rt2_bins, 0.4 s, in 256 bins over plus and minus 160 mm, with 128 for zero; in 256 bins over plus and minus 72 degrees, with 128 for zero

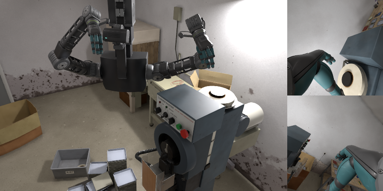R 458 -37 1726, 32 9 -94, 88 34 34, 96, tips 15 -12 123, 21 104 125, 4 106 125, -13 107 122. L 438 491 1679, 15 33 -93, -97 -14 -21, 96, tips 15 13 123, 24 -106 124, 6 -106 125, -10 -40 66. Base. Camera 1435 271 2076, -85 -8 -51, -9 100 0

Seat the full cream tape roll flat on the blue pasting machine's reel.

1 128 128 128 128 128 128 0 128 128 128 128 128 128 128 128 128 128 128 128 128 128 128 128 128 128 0 128 128 128 128 128 128 128 128 128 128 128 128 128 128 128
